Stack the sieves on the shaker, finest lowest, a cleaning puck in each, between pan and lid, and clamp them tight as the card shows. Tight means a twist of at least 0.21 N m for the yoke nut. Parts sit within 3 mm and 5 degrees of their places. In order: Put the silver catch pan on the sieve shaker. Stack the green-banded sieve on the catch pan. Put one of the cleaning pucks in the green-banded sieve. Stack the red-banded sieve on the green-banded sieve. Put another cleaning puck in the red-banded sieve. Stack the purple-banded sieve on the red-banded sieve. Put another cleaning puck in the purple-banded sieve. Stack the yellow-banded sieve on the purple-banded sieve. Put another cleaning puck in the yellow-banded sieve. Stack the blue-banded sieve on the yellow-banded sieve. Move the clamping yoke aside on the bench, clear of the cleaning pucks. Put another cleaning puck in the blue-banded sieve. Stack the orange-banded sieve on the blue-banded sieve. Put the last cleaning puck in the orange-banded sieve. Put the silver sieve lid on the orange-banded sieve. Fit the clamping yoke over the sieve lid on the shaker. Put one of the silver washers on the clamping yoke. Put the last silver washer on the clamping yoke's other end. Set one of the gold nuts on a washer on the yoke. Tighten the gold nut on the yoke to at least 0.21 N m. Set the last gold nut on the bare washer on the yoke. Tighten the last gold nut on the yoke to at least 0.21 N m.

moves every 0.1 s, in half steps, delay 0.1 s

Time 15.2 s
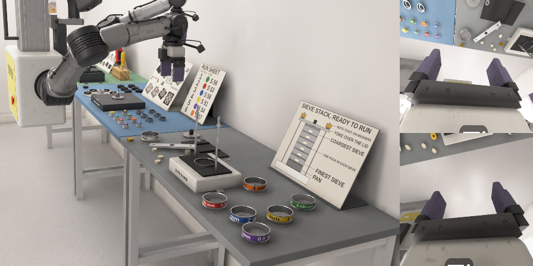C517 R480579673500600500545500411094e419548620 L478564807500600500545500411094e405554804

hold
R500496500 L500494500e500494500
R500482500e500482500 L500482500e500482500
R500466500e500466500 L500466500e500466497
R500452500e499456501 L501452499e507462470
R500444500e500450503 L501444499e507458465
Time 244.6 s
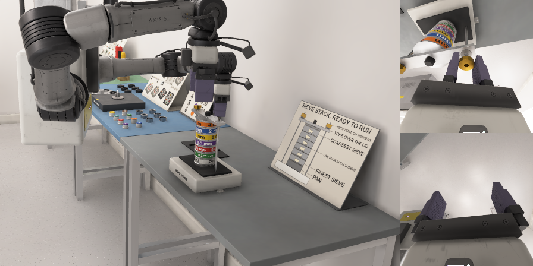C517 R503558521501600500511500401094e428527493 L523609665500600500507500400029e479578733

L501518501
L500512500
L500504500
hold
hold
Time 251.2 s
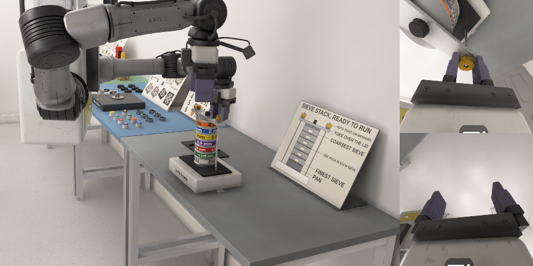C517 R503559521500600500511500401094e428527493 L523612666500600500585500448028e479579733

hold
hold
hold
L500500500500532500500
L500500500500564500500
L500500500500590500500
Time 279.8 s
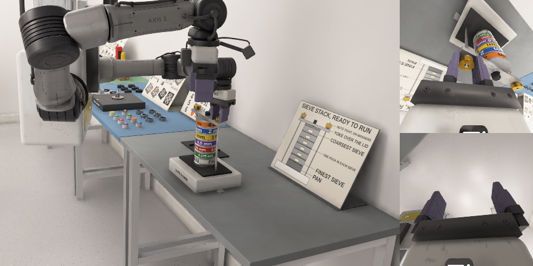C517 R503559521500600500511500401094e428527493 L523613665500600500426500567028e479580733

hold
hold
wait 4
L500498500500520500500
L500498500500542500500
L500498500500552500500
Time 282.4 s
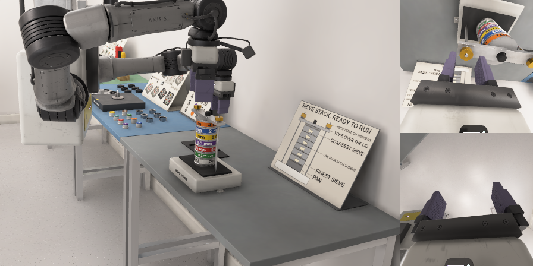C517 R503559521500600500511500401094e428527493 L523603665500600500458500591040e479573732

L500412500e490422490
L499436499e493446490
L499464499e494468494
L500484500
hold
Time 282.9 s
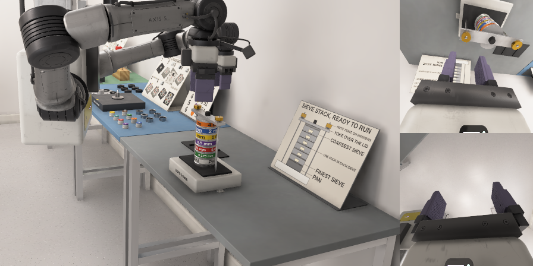C517 R503558521501600500511500401094e428527493 L523583665500600500458500591040e477556730

hold
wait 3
L500502500
hold
hold
hold
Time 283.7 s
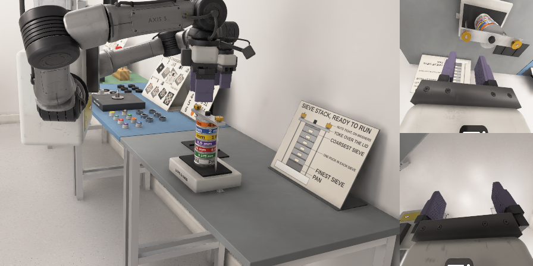C517 R503559521501600500511500401094e428527493 L523583666500600500458500591040e477555730

hold
hold
hold
hold
hold
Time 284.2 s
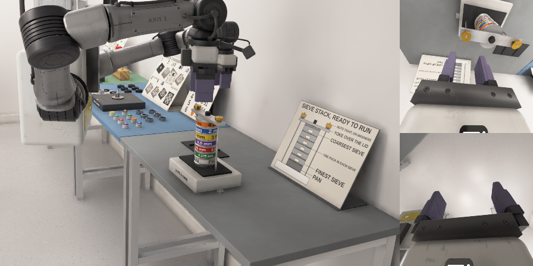C517 R503559521501600500511500401094e428527493 L523583666500600500458500591040e477555730

hold
hold
hold
hold
hold
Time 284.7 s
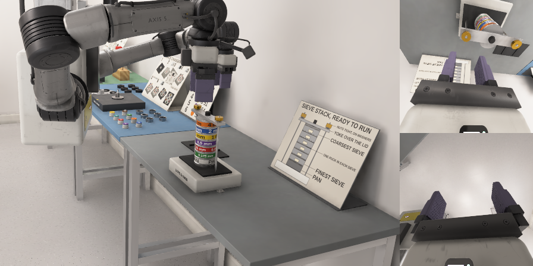C517 R503559521501600500511500401094e428527493 L523583666500600500458500591040e477555730

done
